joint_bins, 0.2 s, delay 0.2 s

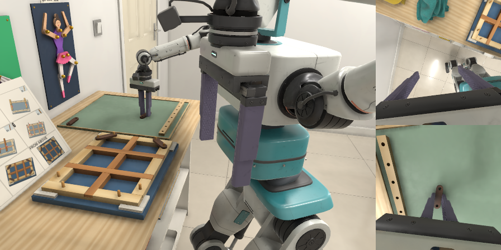R joints 65 102 -82 101 -88 73 -50, 293 -575 20, 0 0 -100, 75 -66 0, 21. L joints 6 127 23 118 136 -94 36, 300 322 313, 0 0 -100, 0 -100 0, 128. Torso joints 318. Base. Camera 467 687 537, -26 -87 -41, -96 28 3

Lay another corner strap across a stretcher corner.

133 129 144 143 130 147 150 0 128 128 128 128 128 128 128 255 128 128 128 128
